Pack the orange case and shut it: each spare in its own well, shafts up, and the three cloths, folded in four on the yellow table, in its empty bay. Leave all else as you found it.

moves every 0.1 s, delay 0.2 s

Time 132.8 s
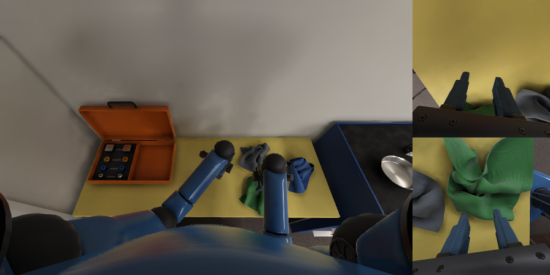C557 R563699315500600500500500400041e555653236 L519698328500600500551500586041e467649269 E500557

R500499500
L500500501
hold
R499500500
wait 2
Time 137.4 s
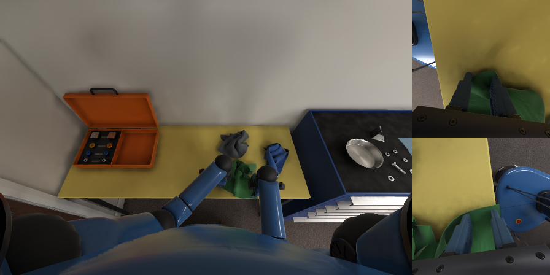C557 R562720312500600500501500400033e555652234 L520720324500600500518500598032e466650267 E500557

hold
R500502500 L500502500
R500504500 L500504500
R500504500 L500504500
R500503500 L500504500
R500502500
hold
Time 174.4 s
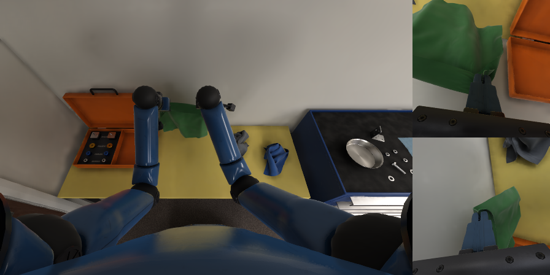C557 R504646385501583556500556417002e534639292 L454645385499583556400500499003e451644288 E500557

R504517515500500500500 L503517515500500500500
R503521505499500500500 L502522504498500500500
R502524495498500500500 L501524495497499500500
R501526487497500500500 L501526488497499500500
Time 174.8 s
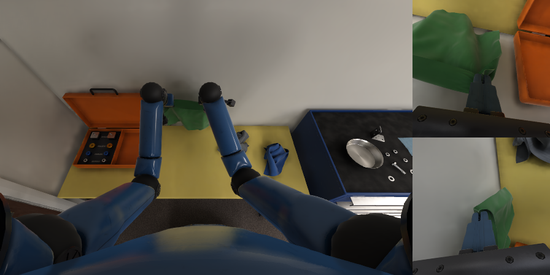C558 R506653397501583556500556417002e535636297 L456653396500583556400500500003e452642293 E500557

R501527482496500500500 L501527482497500500500
R501526479495500500500 L500526479496500500500
R500525477494500500500 L500524477495500500500
R500524476494500500500 L500523476494500500500
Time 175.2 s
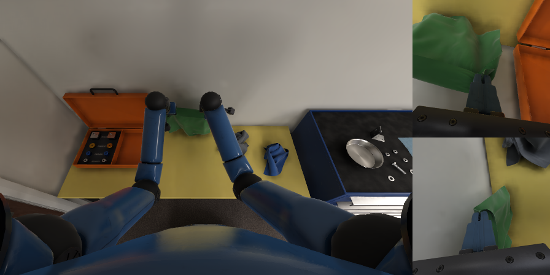C557 R507664392501585552500552415002e537640293 L457664392499585552400500499003e452644288 E500557

R501523476494500500500 L500524475494500500500
R501523475494500500500 L500523475494500500500
R500523474494500500500 L500523475494500500500
R500522474494500500500 L500522475494500500500
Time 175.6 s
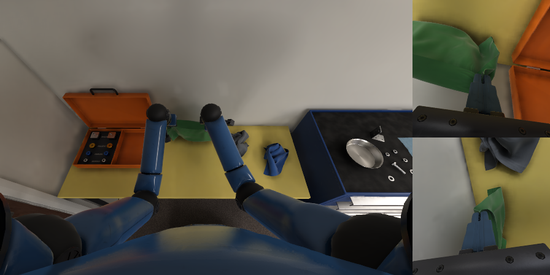C557 R507675382500590544500544410002e539644286 L457675382500590545400500499003e451648280 E500557

R500523474494500500500 L500523474493500500500
R501523475494500500500 L500523474494500500500
R501523475493500500500 L500523475494499500500
R500522475493500500500 L500522475494499500500
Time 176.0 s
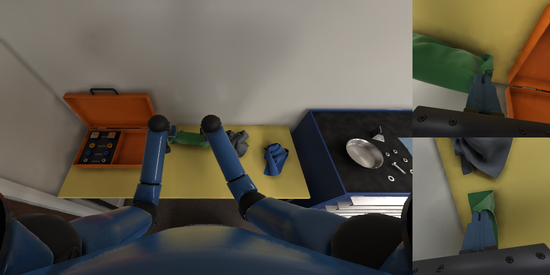C557 R507684372500593537500537407002e541647279 L457684372500593537400500500003e451650272 E500557

R500523475494500500500 L500522475494500500500
R500523474494500500500 L500523475494500500500
R500523474494500500500 L500523474494500500500
R500522475494500500500 L500522474494500500500
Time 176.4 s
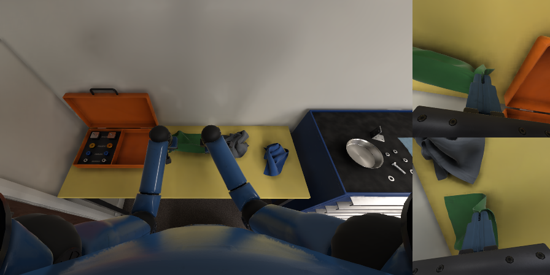C557 R507696360500596527500527404002e543649273 L457696359500596527400500499003e450652265 E500557

R501522475493500500500 L500522475494500500500
R500522474493500500500 L500523475493500500500
R500522474494500500500 L500522475494500500500
R500519477495500500500 L500518476495500500500
